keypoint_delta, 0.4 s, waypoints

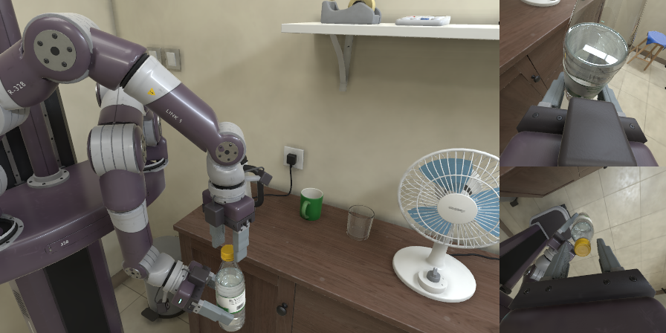R -41 427 515, 0 100 1, 74 1 -67, 52. L -43 596 519, 88 46 -13, -16 3 -99, 61. Camera 1476, 0 43 90, 100 0 0

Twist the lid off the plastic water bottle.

R498503500502500499502499499 L499499500502500506500500494
